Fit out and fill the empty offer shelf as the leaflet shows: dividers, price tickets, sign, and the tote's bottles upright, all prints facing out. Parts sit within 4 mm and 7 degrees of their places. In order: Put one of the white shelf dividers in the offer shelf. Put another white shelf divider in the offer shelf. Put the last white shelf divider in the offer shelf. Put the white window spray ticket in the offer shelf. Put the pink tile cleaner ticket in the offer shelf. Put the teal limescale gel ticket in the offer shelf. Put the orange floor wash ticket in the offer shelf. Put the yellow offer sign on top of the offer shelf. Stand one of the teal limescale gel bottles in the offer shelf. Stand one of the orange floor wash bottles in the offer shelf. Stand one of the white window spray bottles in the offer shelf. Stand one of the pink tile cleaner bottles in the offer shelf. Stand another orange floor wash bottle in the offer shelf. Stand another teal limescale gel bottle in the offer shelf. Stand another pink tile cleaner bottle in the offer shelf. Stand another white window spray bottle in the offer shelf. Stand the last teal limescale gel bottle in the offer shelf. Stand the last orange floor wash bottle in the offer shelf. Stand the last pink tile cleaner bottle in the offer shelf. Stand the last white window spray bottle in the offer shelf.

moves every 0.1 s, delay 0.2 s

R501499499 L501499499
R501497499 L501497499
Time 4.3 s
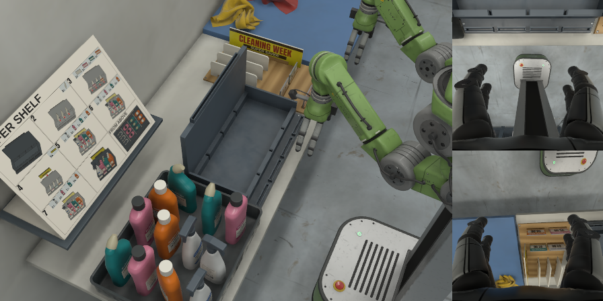C553 R611782576500600500454500411126t518426647i518574647m482574647r482426647e651747516 L563782481500600500546500589126t518574647i518426647m482426647r482574647e608747424

R501491499e500492500 L501491499e500492500
R500482499e500484500 L500483499e500484500
R500475499e500476500 L500475499e500476500
R501473499e500474500 L501473499e500474500
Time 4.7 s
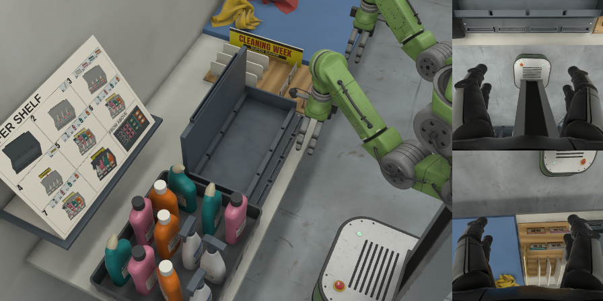C553 R611780576500600500454500411126t518426647i518574647m482574647r482426647e651746516 L563780481500600500546500589126t518574647i518426647m482426647r482574647e608745424

R501474499e500475500 L501474499e500475500
R501475499e500476500 L501476499e500477500
R500477499e500478500 L500477499e500478500
R501478499e500479500 L500478499e500479500
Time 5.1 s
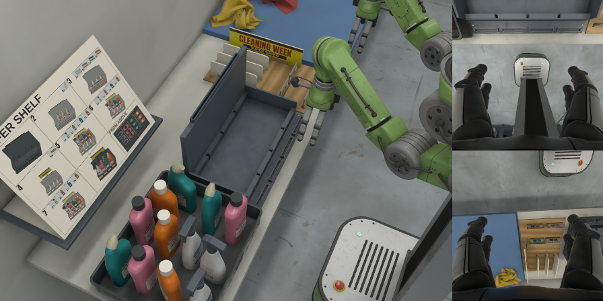C553 R611769576500600500454500411126t518426647i518574647m482574647r482426647e651736516 L563769481500600500546500589126t518574647i518426647m482426647r482574647e608735425

R501480499e500481500 L501480499e500480500
R501486499e501486499 L501487499e501485499
Re501493499 Le501493499
hold
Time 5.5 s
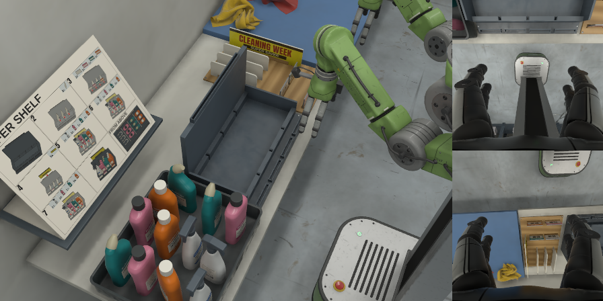C553 R611762576500600500454500411126t518426647i518574647m482574647r482426647e651727516 L563761481500600500546500589126t518574647i518426647m482426647r482574647e608726425

hold
hold
hold
B502500500
B511498502
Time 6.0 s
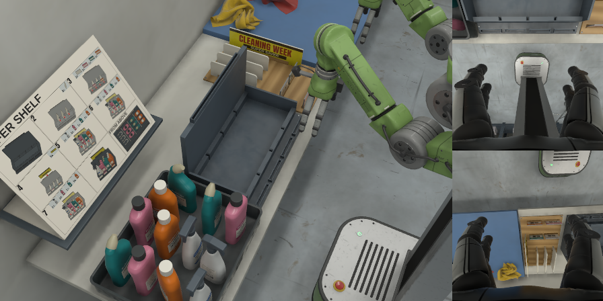C553 R611760576500600500454500411126t518426647i518574647m482574647r482426647e651725516 L563760481500600500546500589126t518574647i518426647m482426647r482574647e608724424

B525496504
B538494506
B543493507
B542493507
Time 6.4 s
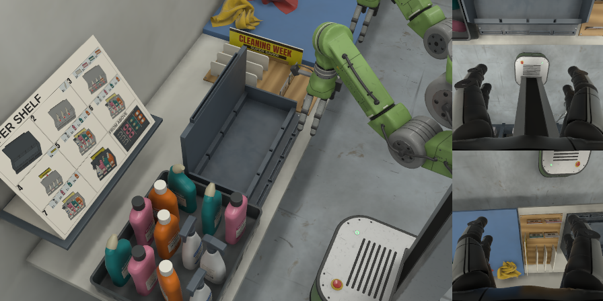C553 R608759577499600501455500411126t518426647i518574647m482574647r482426647e647725519 L561759482499600500545500589126t518574647i518426647m482426647r482574647e604724427

B534495505
B520497503
hold
hold
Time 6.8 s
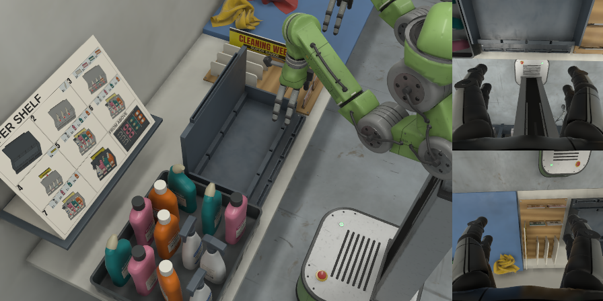C553 R589761588501600500456500410126t518426647i518574647m482574647r482426647e633725528 L543761492501600499544500590126t518574647i518426647m482426647r482574647e591724436

hold
hold
hold
hold
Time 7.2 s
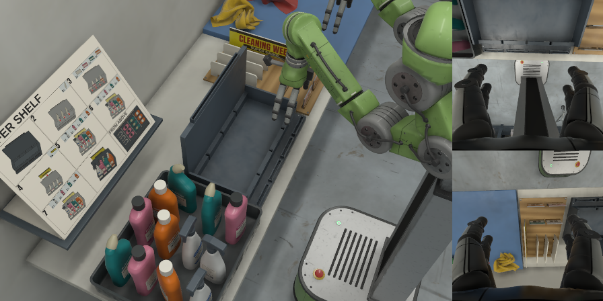C553 R591759587499600500457500410126t518426647i518574647m482574647r482426647e632725529 L545760491499600500543500590126t518574647i518426647m482426647r482574647e591724436

hold
hold
hold
hold
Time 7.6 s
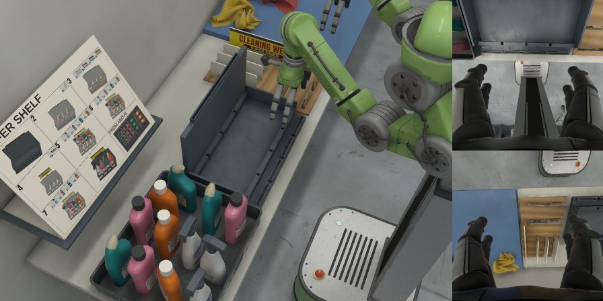C553 R589761588500600500457500410126t518426647i518574647m482574647r482426647e631725529 L543761492500600500543500590126t518574647i518426647m482426647r482574647e590724437

R493502498501500501500t500503500i500498500m500498500r500502500 L494499502500495500500
R481508499t500508500i500492500m500492500r500508500 L483500508500488500500
R467514499501500502500t500512500i500488500m500488500r500512500e488513507 L471500512500480500500e490500510
R458519498501500504500t500510500i500489500m500489500r500511500 L464500512500473500500
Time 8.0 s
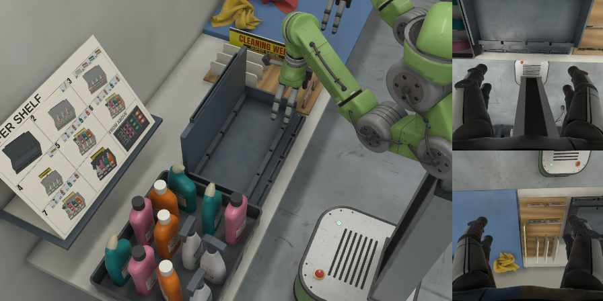C553 R590760588500600500457500410126t518426647i518574647m482574647r482426647e631726529 L544760492500600500543500590126t518574647i518426647m482426647r482574647e589724437

R451522496502500505500t500508500i500489500m500489500r500511500e484512507 L460499505500468500500
R447522495503500505500t500506500i500489500m500489500r500511500 L459496495501466500500
R446523494503500506500t500505500i500489500m500489500r500511500 L461495480501465501500
R447523494503500506500t500505500i500489500m500489500r500511500 L462494468500464501500
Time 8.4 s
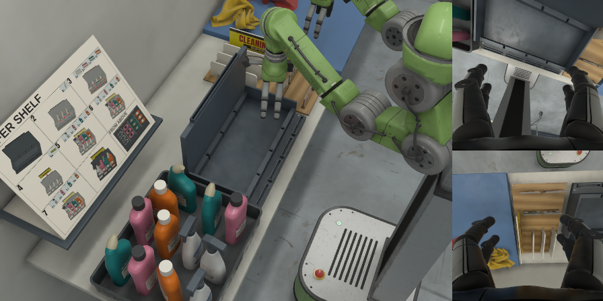C553 R572768587496600502457500410103t518440647i518559647m482559647r482441647e625731533 L529760497501600499507501600126t518574647i518426647m482426647r482574647e580723445

R446524493502500506500t500507500i500489500m500489500r500511500 L463494459500464501500
R445525494502500505500t500508500i500489500m500489500r500511500e484508504 L465494455500465501500e486495489
R446527494502500505500t500509500i500489500m500489500r500511500 L468494452500465501500
R447528494502500504500t500509500i500488500m500488500r500512500 L471493451500465501500
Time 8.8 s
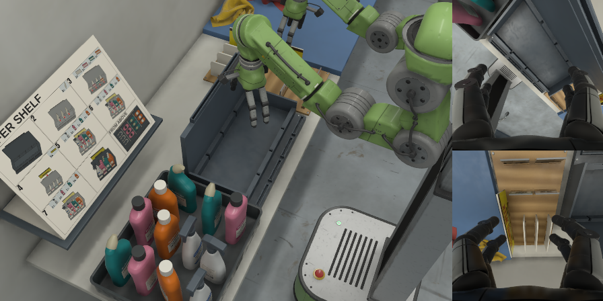C553 R550778586490599505457500410082t518447647i518546647m482546647r482454647e615736537 L513758486501600500457500590126t518574647i518426647m482426647r482574647e572723445

R450531492502500504500t500509500i500488500m500488500r500512500 L475493453500465500500
R454534489502500505500t500508500i500487500m500487500r500513500 L478492455499465500500
R465537487502500506500t500511499i500494499m500494499r500506499 L481492456499465500500
R476537486503500508500t500512499i500494499m500494499r500506499 L484492456499465500500
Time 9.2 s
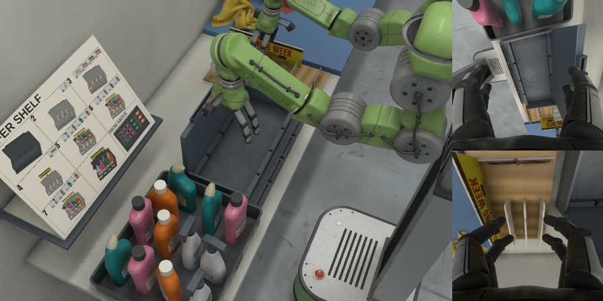C553 R527790584487599507457501410057t518459647i518532647m482532647r482468647e602736540 L500756466500600501419500558126t518574647i518426647m482426647r482574647e567721440

R488531489503500507500t500512500 L486491456499465500500
R496522492503500506500t500503500i500492499m500492499r500508499 L487491454499465501500
R500511496t500512496i500478492m500478492r500522492 L486490452500465501500
Rt500523491i500468484m500466484r500534484 L486491452500465500500
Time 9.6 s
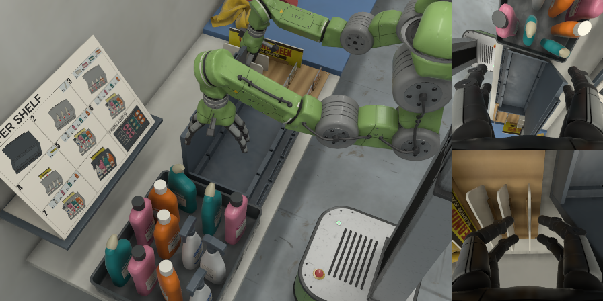C553 R516805579480597510457500410035t518472646i518523646m482524646r482476646e598739538 L492753448501600501401501512126t518574647i518426647m482426647r482574647e563718435

Rt500502501i500508502m500507502r500493502 L485490452499465500500
L486490452499465500500
L488489453499465500500
Rr500492502 L490487454499465500500
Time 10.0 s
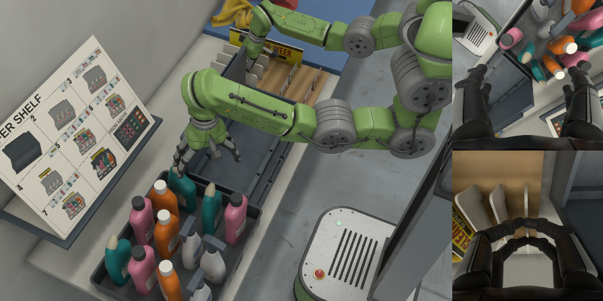C553 R515808578477597511457500410000t518488641i518500637m482505640r482495640e599741537 L487750431500600501405501468126t518574647i518426647m482426647r482574647e558715428

Ri500508501 L491488457499467501500
Ri500507501 L492489462500471501500
Ri500507501e498500500 L494492471500478501500e491489488
Ri500507501 L497494480499486500500e493490493
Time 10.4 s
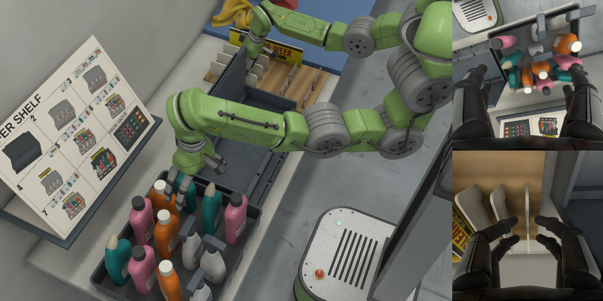C553 R515808578477597511457500410026t518478647i518520646m482523647r482477647e599741537 L480745410500600500437501422126t518574647i518426647m482426647r482574647e552710421

Ri500507501 L499497490499493500500e496496497
Le497500499
Ri500507500
L502499500
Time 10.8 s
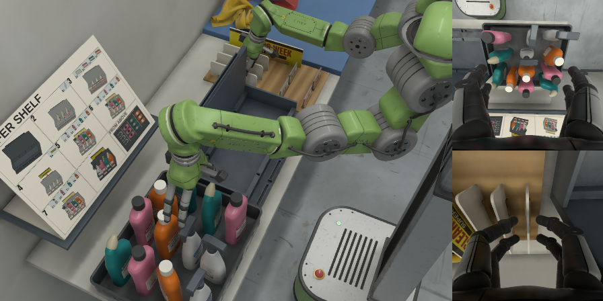C553 R515808578477597511457500410027t518477647i518521647m482523647r482477647e599741537 L478743401500600500456500410126t518574647i518426647m482426647r482574647e549706417

R500499498t500503500i500499500m500497500r500503500
R500503497t500505500i500496500m500495500r500505500
R499509497500501500500t500505500i500495500m500495500
R499516498t500505500i500495500m500495500r500505500
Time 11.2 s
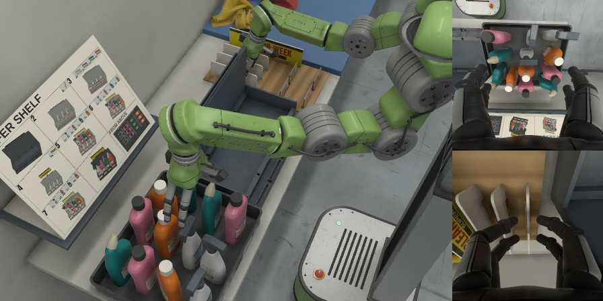C553 R515808579477597511457500410029t518477647i518522647m482523647r482477647e599741537 L478742401500600500457500410126t518574647i518426647m482426647r482574647e549707417

R499519499t500505500i500495500m500495500r500505500
R500517500t500505500i500495500m500495500r500505500
R501512500t500505500i500495500m500495500r500505500
R502506500t500505500i500495500m500495500r500505500
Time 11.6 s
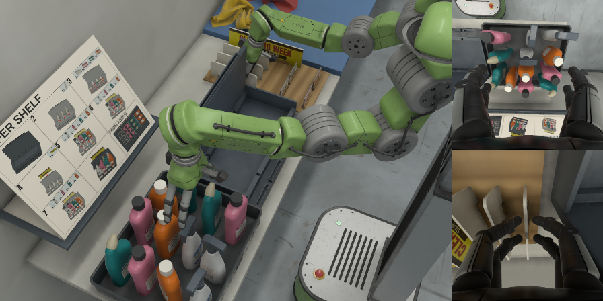C553 R515814578477597511457500410014t518485647i518515647m482517647r482483647e598741538 L478743401500600500457500410126t518574647i518426647m482426647r482574647e549707417

Rt500505500i500495500m500495500r500505500
Rt500505500i500495500m500495500r500505500
Rt500500499i500499500m500495500r500505500
Rt500500499m500499499r500505499
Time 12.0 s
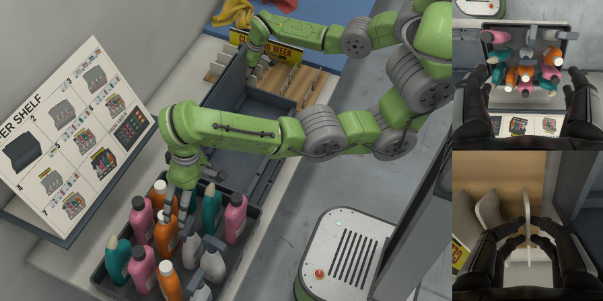C553 R514817578477597511456500410003t518490647i518510647m482511647r482489647e598742538 L478743401500600500457500410126t518574647i518426647m482426647r482574647e549707417

Rt500508497i500490496m500491496r500508497
Rt500514494i500482491m500483491r500516492
Rt500518491i500475486m500476487r500522487
Rt500517492
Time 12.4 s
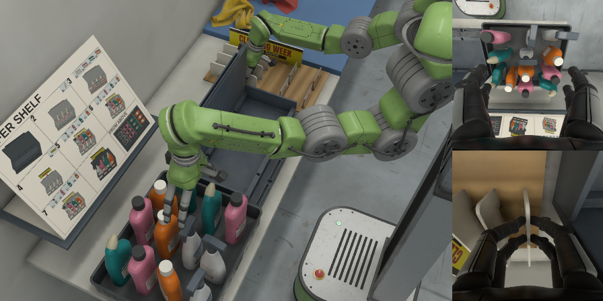C553 R515817578477597511456500410002t518491647i518509647m482510647r482492647e598742538 L478743401500600500457500410126t518574647i518426647m482426647r482574647e549707417

Ri500476487
R501498500t500516492r500520489
hold
R501498501
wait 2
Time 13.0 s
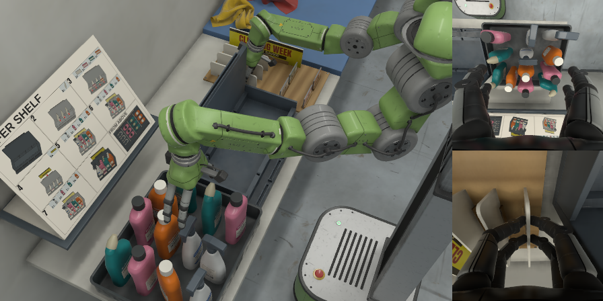C553 R515817578477597511456500410000t518493646i518508647m482509646r482493646e598742538 L478743401500600500457500410126t518574647i518426647m482426647r482574647e549707417

hold
R502489500
R504478500
R514468502
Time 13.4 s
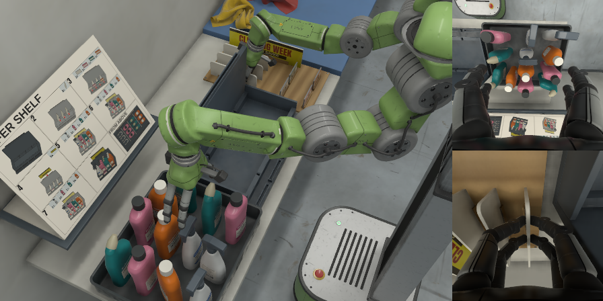C553 R514817578477597511456500410000t518493646i518508647m482509646r482493646e598742538 L478743401500600500457500410126t518574647i518426647m482426647r482574647e549707417

R528463503
R545464502
R557470499
R562478491
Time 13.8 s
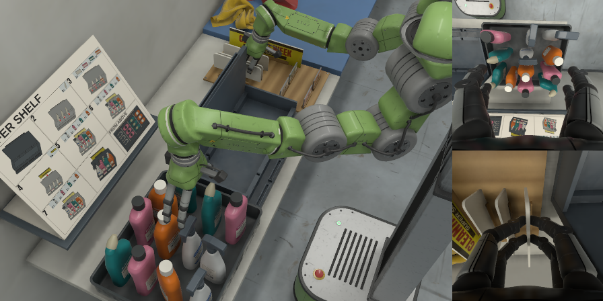C553 R518808578477597512456500410000t518493646i518508647m482509646r482493646e604743536 L478743401500600500457500410126t518574647i518426647m482426647r482574647e549707417

R559484481
R546492466
R530497451
R513501440
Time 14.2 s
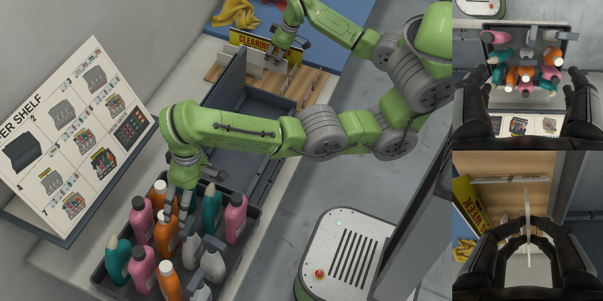C553 R540796576476596512456500410000t518493646i518508647m482508646r482493646e623748527 L478743401500600500457500410126t518574647i518426647m482426647r482574647e549707417

R500504435
R491505434
R486504434500500501500
R481501434
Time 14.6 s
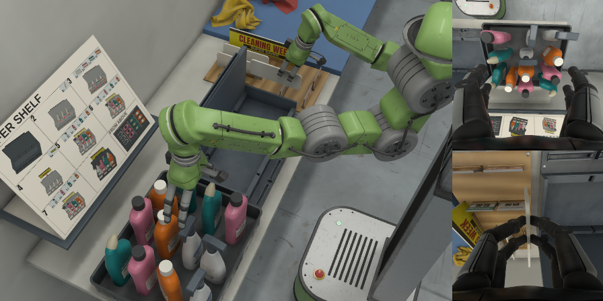C553 R550795552476596512456501410000t518493646i518508647m482508646r482493646e636749519 L478743401500600500457500410126t518574647i518426647m482426647r482574647e549707417

R479499435500500502500
R477495436500499503500
R475491437500499503500
R473490438500500503500
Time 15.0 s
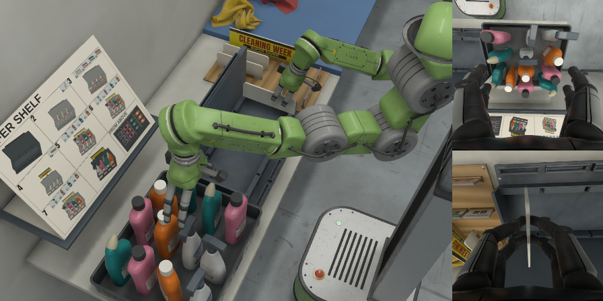C553 R542796525475596514456501410000t518493646i518508647m482508646r482493646e633750517 L478743401500600500457500410126t518574647i518426647m482426647r482574647e549707417

R472491439500500504500
R470496439500499504500
R469503441500499503500
R470512448500499503500
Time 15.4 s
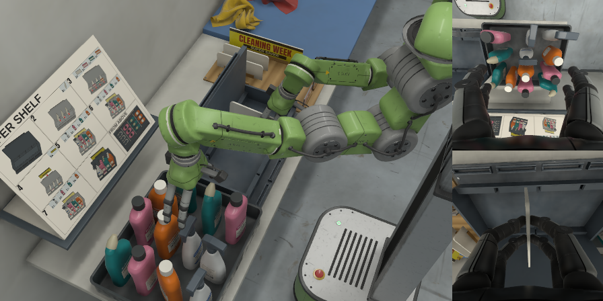C553 R532793503472595515456501410000t518493646i518508647m482508646r482493646e621749512 L478743401500600500457500410126t518574647i518426647m482426647r482574647e549707417

R472520457
R480522472
R487518485
R495511494499500501500
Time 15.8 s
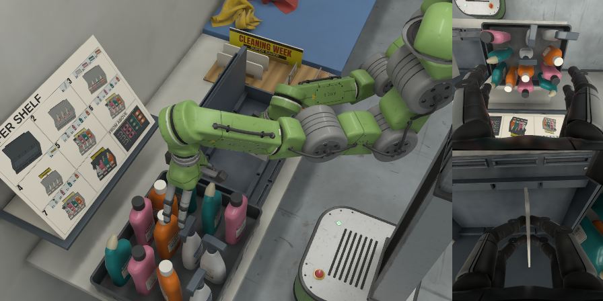C553 R517797479469594516456501410000t518493646i518508647m482508646r482493646e607745502 L478743401500600500457500410126t518574647i518426647m482426647r482574647e549707417

hold
hold
hold
R501503502497499502500
